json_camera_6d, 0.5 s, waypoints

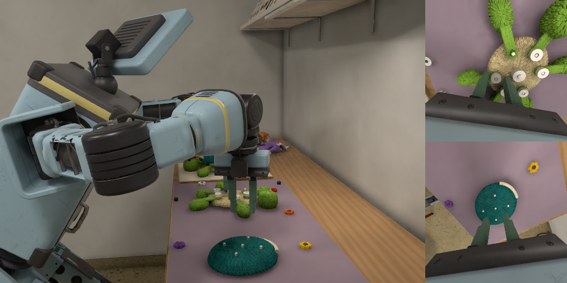R 65 140 842, 3 98 19, 97 1 -23, 30. L 48 138 1265, 3 98 20, -13 20 -97, 32. Base. Camera 440, -3 -98 -19
{"right": {"position": [0.065, 0.140, 0.842], "rotation": [0.227, -0.193, 0.955, 0.973, 0.011, -0.229], "gripper": 0.030}, "left": {"position": [0.048, 0.138, 1.265], "rotation": [0.991, 0.000, -0.130, -0.128, 0.198, -0.972], "gripper": 0.032}, "base": [0.000, 0.000, 0.000]}

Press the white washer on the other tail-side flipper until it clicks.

{"right": {"position": [0.065, 0.140, 0.842], "rotation": [0.227, -0.194, 0.955, 0.973, 0.011, -0.229], "gripper": 0.030}, "left": {"position": [0.048, 0.135, 1.265], "rotation": [0.991, -0.001, -0.130, -0.128, 0.197, -0.972], "gripper": 0.000}, "base": [0.000, 0.000, 0.000]}
